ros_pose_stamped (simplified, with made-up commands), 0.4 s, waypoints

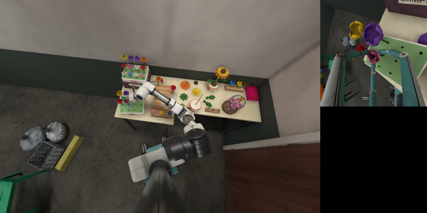R 555 102 137, 34 50 -80, -45 -66 -60, 31, tips 0 -23 199, 20 10 198, -19 9 199. Base. Camera 29 -25 1177, 34 -12 -93, -34 -94 0
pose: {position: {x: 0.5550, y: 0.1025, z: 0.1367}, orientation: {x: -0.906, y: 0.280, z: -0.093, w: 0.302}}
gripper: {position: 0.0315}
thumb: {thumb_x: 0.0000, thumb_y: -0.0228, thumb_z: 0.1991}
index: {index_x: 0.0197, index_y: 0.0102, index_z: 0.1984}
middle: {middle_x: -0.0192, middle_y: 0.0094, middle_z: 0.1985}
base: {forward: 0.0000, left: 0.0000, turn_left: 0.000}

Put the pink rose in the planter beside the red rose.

pose: {position: {x: 0.5540, y: 0.1020, z: 0.1312}, orientation: {x: -0.907, y: 0.281, z: -0.092, w: 0.299}}
gripper: {position: 0.0170}
thumb: {thumb_x: 0.0000, thumb_y: -0.0141, thumb_z: 0.1971}
index: {index_x: 0.0117, index_y: 0.0058, index_z: 0.1964}
middle: {middle_x: -0.0108, middle_y: 0.0049, middle_z: 0.1965}
base: {forward: 0.0000, left: 0.0001, turn_left: 0.000}
